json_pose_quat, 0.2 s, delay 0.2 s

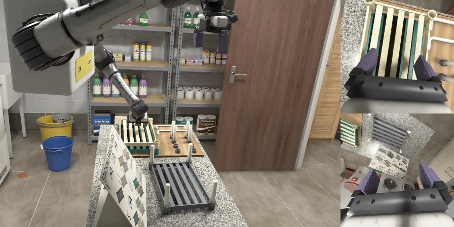R 511 76 1436, 1 2 -100, 69 -72 -1, 94. L 218 590 917, -11 68 -73, 99 16 0, 89. Base. Camera 364 -1010 1567, 2 94 -34, 100 0 7
{"right": {"position": [0.511, 0.076, 1.436], "rotation": [0.009, -0.927, -0.374, -0.008], "gripper": 0.094}, "left": {"position": [0.218, 0.590, 0.917], "rotation": [0.282, -0.602, -0.708, -0.238], "gripper": 0.089}, "base": [0.000, 0.000, 0.000]}

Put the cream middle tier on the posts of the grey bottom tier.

{"left": {"position": [0.217, 0.589, 0.887], "rotation": [0.281, -0.603, -0.708, -0.238]}}
